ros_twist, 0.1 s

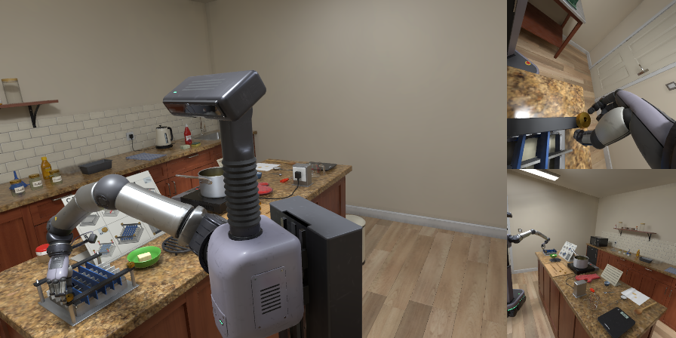R 438 -439 96, 1 -1 -100, 24 97 -1, 22, tips 13 15 104, 12 63 105, 6 37 62, -8 34 55. Base. Camera 288 589 657, -40 -88 -26, -90 43 -8

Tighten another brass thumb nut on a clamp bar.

twist: {linear: {x: 0.003, y: -0.002, z: -0.002}, angular: {x: -0.02, y: 0.02, z: 0.17}}
gripper: {position: 0.022}
thumb: {thumb_x: 0.000, thumb_y: 0.000, thumb_z: 0.000}
index: {index_x: 0.000, index_y: 0.000, index_z: 0.000}
middle: {middle_x: 0.000, middle_y: 0.000, middle_z: 0.000}
ring: {ring_x: 0.000, ring_y: 0.000, ring_z: 0.000}
cmd_vel: {linear: {x: 0.000, y: 0.000}, angular: {z: 0.00}}
